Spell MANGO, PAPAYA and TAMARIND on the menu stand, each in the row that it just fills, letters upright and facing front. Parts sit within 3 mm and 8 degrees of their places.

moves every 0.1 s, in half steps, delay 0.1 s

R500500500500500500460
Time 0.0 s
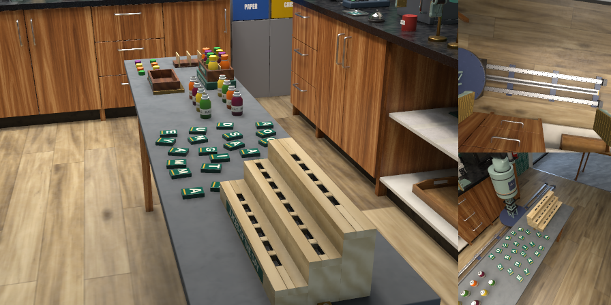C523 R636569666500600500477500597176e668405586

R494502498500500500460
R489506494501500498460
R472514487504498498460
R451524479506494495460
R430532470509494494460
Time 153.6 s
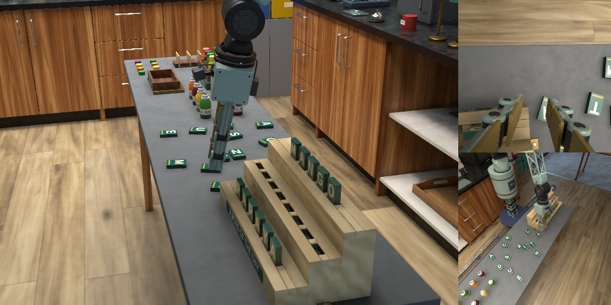C523 R492633560478597511497488599040e569450537

R498524596495504534500
R498528593493506532500
R497528595492506531500
R500532587493506530500
R504532575495506526500
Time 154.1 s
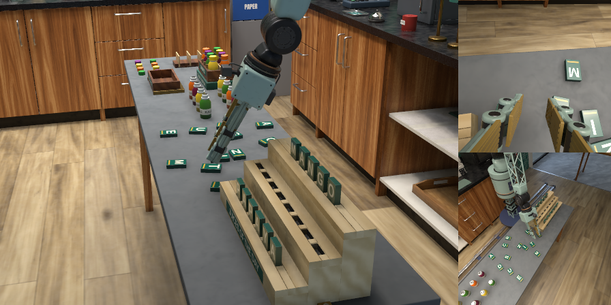C523 R491641587450586506505496600040e572458566

R502528561496506522500
R502522544495504516500
R502512527497504510500
R500508513
R500504503
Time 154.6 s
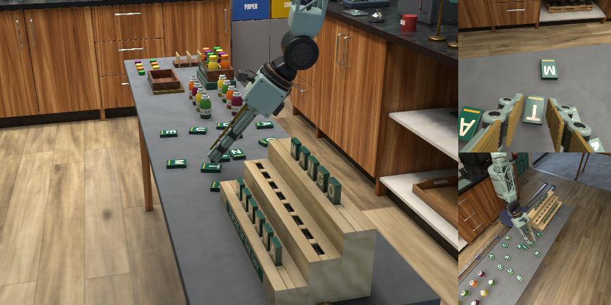C523 R492646597439579505509501600040e572465578

R499502502502500501500
R500500500
hold
R500502500500500500510
R500506500
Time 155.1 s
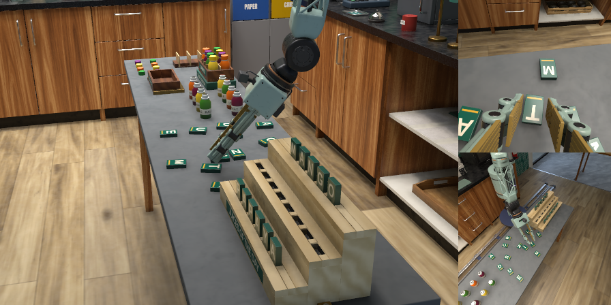C523 R492646597439579505509500600041e572466578

R500512500
R500520500
R500526500
R500528500
R500522500
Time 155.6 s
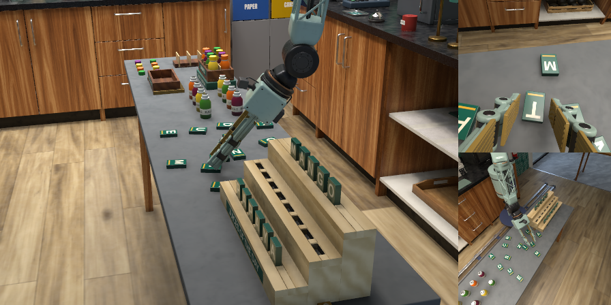C523 R492652597439579505509500600050e570471580

R500512500
R500506500
hold
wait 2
R500500500500500500460
R500500500500500500460
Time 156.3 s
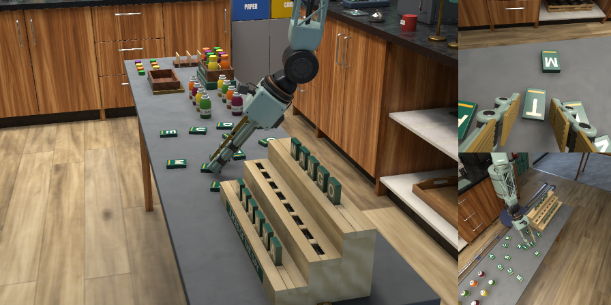C523 R492654597438579505509500600050e569472580

R500500500500500500460
R500500500500500500460
R500500500500500500490
R500500500500500500490
R500496500500500500490
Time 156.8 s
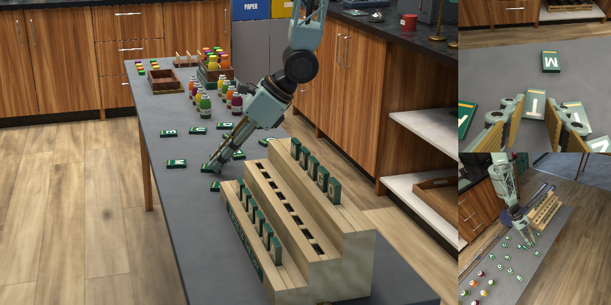C523 R492654597438579505509500600034e569472580

R500490500
R501476498502500497500
R502456491503498492500
R499446482506496485500
R499456472509494474500
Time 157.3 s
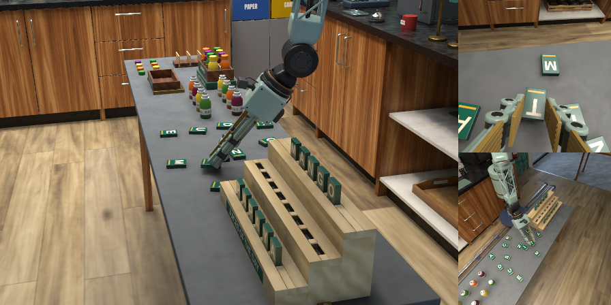C523 R492647596441580506508498600034e572463575

R497472463512492467500
R497478460513490465500
R498480459515490464500
R497480460515492464500
R498480459512492464500
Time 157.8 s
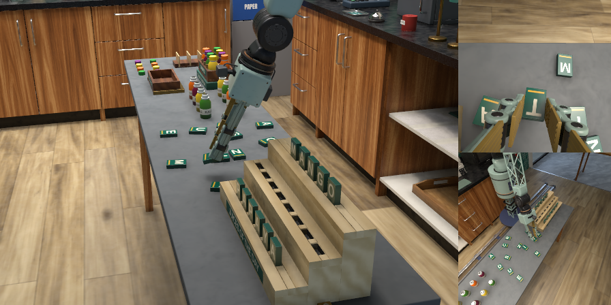C523 R492640586466593512497486599034e570455557

R497478460510494463500
R499480457510494463500
R499480457510494463500
R503480460509494464500
R507480460507496463500
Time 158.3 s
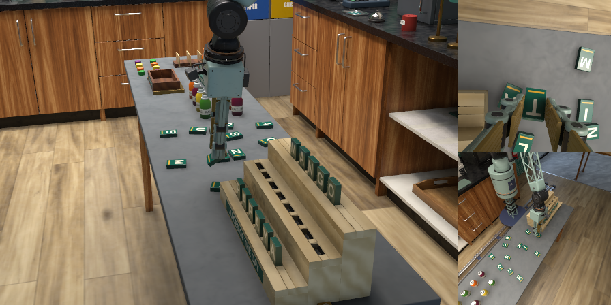C523 R492634576494598519486481597034e566457545

R510478460507498463500
R511480461506498462500
R515480464504500461500
R519480464503502460500
R521480466501502461500
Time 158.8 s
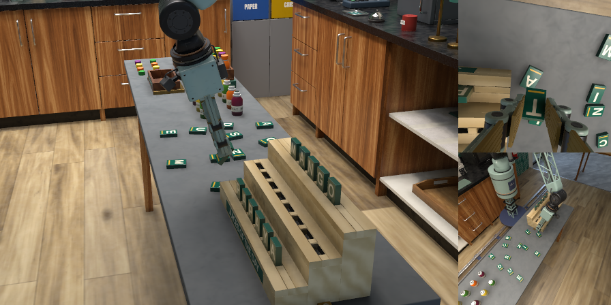C523 R495628565526593524477482596034e557467534

R525480466500502460500
R527480468500502460500
R528480469500504460500
R533480472498506459500
R535486476497506460500
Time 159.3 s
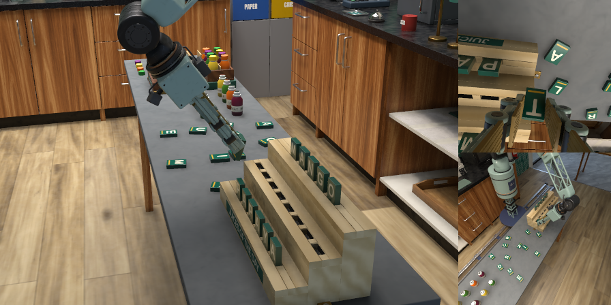C523 R502622556557579523474491596034e548484528

R534496481496506465500
R532510487498504473500
R526520495499502482500
R517522498
R507516500
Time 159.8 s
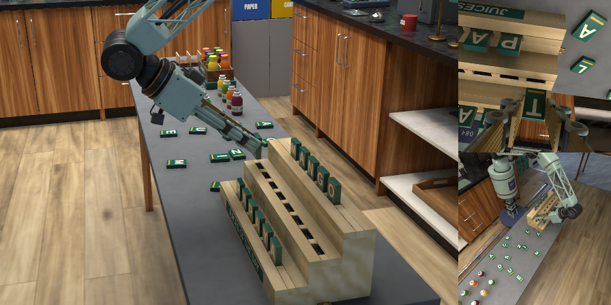C523 R510622552576562519476500597034e542502528

hold
hold
hold
hold
R500502500
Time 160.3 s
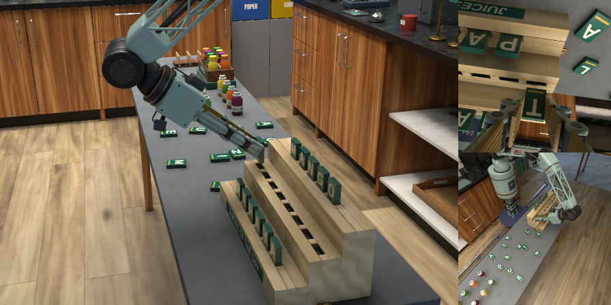C523 R511623552576562519476500597034e542502528

R500506500
R500510500
R500510500
R500510500
R500510500
